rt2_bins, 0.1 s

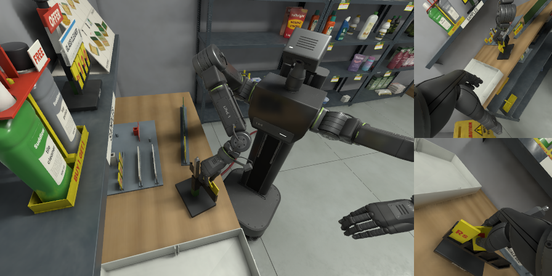R 518 -82 978, 9 -9 -99, 88 -46 12, 0, tips 12 32 104, 20 43 105, 5 45 105, -9 36 47, -18 35 42. L 482 341 1147, 1 0 -100, -55 84 0, 81, tips 13 10 103, 18 -89 104, 3 -90 105, -11 -90 102, -24 -88 86. Base. Camera 885 118 1609, -61 -37 -70, -58 81 7

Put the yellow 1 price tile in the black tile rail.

0 128 128 130 127 126 128 255 128 128 128 128 128 128 128 128 128 128 128 128 128 128 128 128 128 128 128 128 128 0 128 128 128 128 128 128 128 128 128 128 128 128 128 128 128 128 128 128
